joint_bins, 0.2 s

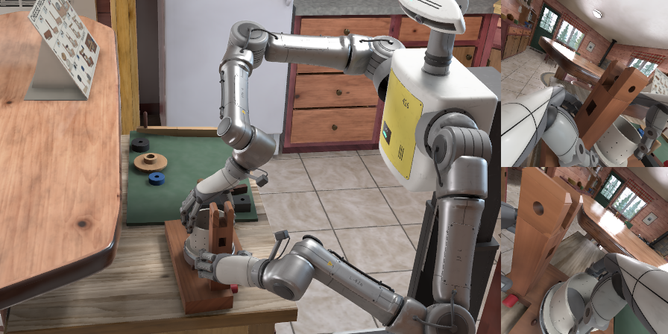R joints 95 27 -91 92 -122 69 -89, 610 74 140, 1 0 -100, 100 7 1, 92, tips 10 -3 135, 25 105 137, 7 105 136, -11 102 131. L joints 9 41 -13 119 66 -43 54, 598 191 136, 5 -90 -42, -100 -5 -1, 72, tips 11 -7 134, 25 -95 135, 6 -95 135, -12 -96 131. Torso joints 797. Base. Camera 812 1472 1163, -18 -84 -52, -98 18 5

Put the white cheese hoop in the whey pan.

127 127 127 129 125 128 130 190 127 128 128 128 128 128 128 128 128 127 127 129 128 128 128 128 128 128 128 177 128 128 128 128 128 128 128 128 128 128 128 128 128 128 128 128
